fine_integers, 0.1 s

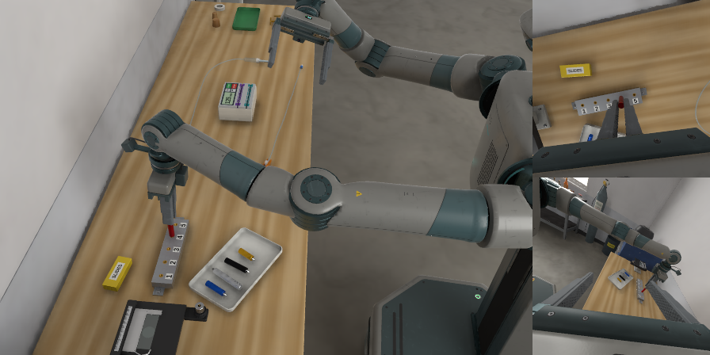R 594 -154 319, -1 92 -39, 93 15 33, 128. L 844 189 94, 7 -1 -100, 3 -100 1, 13. Camera 476 1002 1007, 12 -73 -67, -98 -18 1
59428,-15371,31887,-12332,-18104,-11968,12800,84446,18879,9374,31297,531,1128,1304

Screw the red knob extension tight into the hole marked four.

59413,-15360,31899,-12334,-18120,-11971,12800,84360,18944,9391,30884,4611,1027,2804
